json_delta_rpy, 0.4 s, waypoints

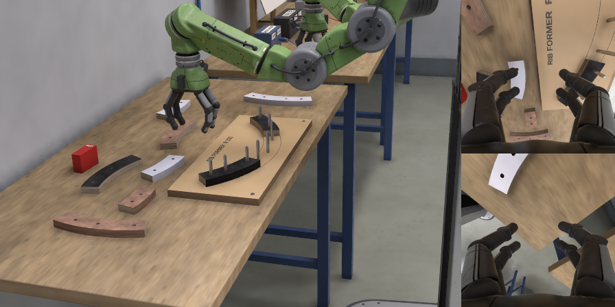R 335 -498 115, 0 0 -100, 65 -76 0, 65, tips 18 -40 146, 18 41 146, -18 41 147, -18 -40 146. L 576 147 115, -1 1 -100, -97 25 1, 66, tips 19 41 146, 18 -41 146, -18 -41 146, -18 41 146. Base. Camera 133 1779 710, 20 -91 -37, -98 -19 -5

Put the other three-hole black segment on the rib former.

{"right": {"position": {"x": -0.5, "y": -0.2, "z": 0.0}, "thumb": {"thumb_x": 0.0, "thumb_y": -1.0, "thumb_z": 0.0}, "index": {"index_x": 0.0, "index_y": 0.3, "index_z": 0.0}, "middle": {"middle_x": 0.0, "middle_y": 0.6, "middle_z": -0.1}, "ring": {"ring_x": 0.0, "ring_y": -0.3, "ring_z": 0.0}}, "left": {"position": {"x": 39.8, "y": -31.4, "z": 1.1}, "rotation": {"roll": -0.1, "pitch": -0.4, "yaw": 9.3}, "thumb": {"thumb_x": 0.0, "thumb_y": 1.0, "thumb_z": 0.0}, "index": {"index_x": 0.0, "index_y": -0.3, "index_z": 0.0}, "middle": {"middle_x": 0.0, "middle_y": -0.3, "middle_z": 0.0}, "ring": {"ring_x": 0.0, "ring_y": 0.3, "ring_z": 0.0}}, "base": {"forward": -0.2, "left": 0.0, "turn_left": 0.0}}
